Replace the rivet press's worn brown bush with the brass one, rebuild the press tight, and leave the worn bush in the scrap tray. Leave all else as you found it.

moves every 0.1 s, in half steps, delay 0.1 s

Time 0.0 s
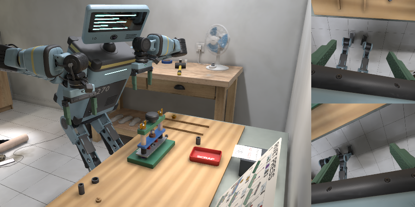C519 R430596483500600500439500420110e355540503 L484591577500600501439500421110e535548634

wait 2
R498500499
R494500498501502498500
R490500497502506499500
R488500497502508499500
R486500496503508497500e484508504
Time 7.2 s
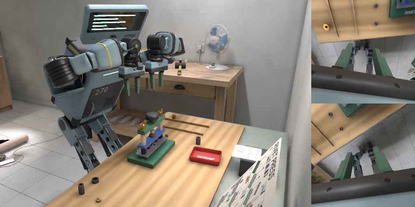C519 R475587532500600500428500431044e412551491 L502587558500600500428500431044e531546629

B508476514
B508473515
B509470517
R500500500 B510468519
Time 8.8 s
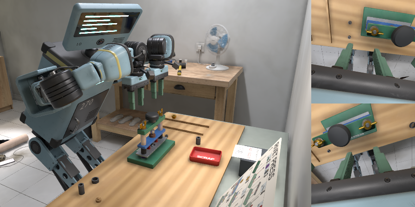C519 R482587490500600500446500416044e431551436 L503587521500600500446500416044e514546598

B509473516
B508476514
B506479512
B505482510
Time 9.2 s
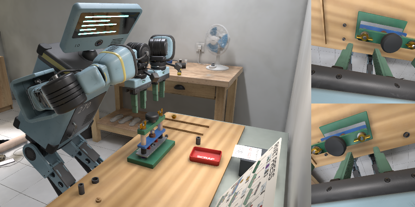C519 R485587482500600500450500413044e437551425 L504587514500600500450500413044e512546591

B504485509
B504489507
B503493504
hold
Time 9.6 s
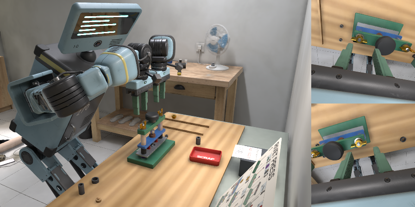C519 R487587478500600500452501412044e440551419 L505587510500600500452500412044e510546587

hold
hold
hold
hold
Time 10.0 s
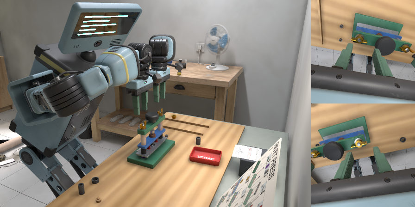C519 R487587478500600500452500412044e440551419 L505587511500600500452500412044e510546586

R503508497 L498508506
R506516493500498500500 L496516515
R514530487 L494530530
R519540482500498500500 L494540540500498500500
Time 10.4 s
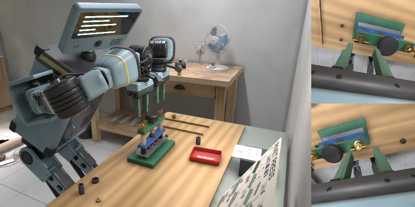C519 R488590477500600500453500412044e440552418 L504589513500600500452500412044e511547588

R517546482500496500500 L495546536
R512544487 L495544528501498502500
R506534493 L496536515
R502522501 L499524504500500500500
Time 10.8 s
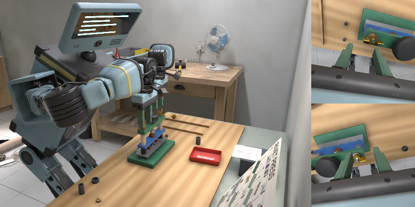C519 R491599473500600500455500411044e440558417 L503599520500600500454500411044e514552596

R496510514 L503512488
R489502524 L511504476
R476500527 L524500471
R463500523 L538500475
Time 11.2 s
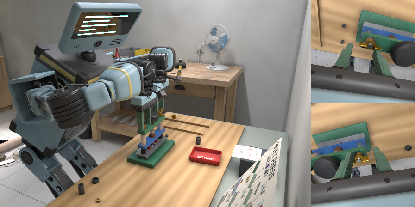C519 R489601477500600500455500411044e441559417 L504602517500600500453500412044e514554594

R451500512e484492491 L549500488
R455498492499500502500e472492482 L545498510e501498511
R472498472 L528498528e502496530
R492500461 L508498539
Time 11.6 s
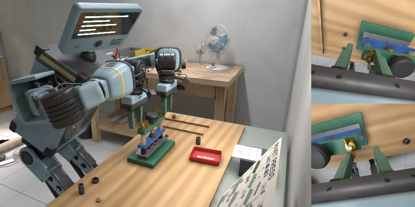C519 R481601478500600500454500411045e438558415 L513601516500600500453500412045e514555592

R517500459 L483500541
R538498465 L462500533
R548500484 L452500516
R547500504 L451500497
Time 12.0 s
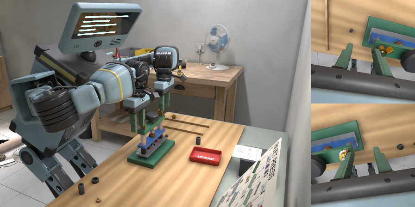C519 R485601470500600500455500411044e434559412 L509601524500600500454500411044e515555600

R533500525 L467500475
R512500539 L488498461
R489500541 L509498457
R467500537e503488505 L531500463
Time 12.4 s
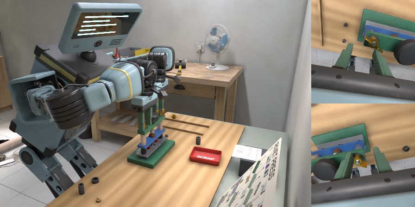C519 R490601476499600500454500411044e441559417 L504601518500600501453500412044e514554595

R455498521 L545500479
R450500501 L550500499
R462500480 L536500520
R483500464 L518500534
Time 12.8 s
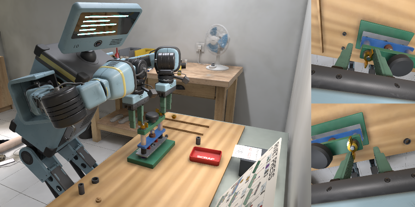C519 R481601478500600500454500411045e439558416 L513601515500600500453500412045e514555591

R505500458 L495500542e502492540
R527500460 L473500540
R544500474 L458500524
R550500493 L451500506
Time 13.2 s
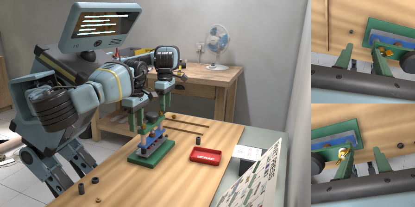C519 R484601470500600500455500411044e434559412 L510601523500600500454500411044e514554600

R541498517 L459498483
R524498533 L476498467
R499500541 L499500458
R477500539e508488508 L522500458
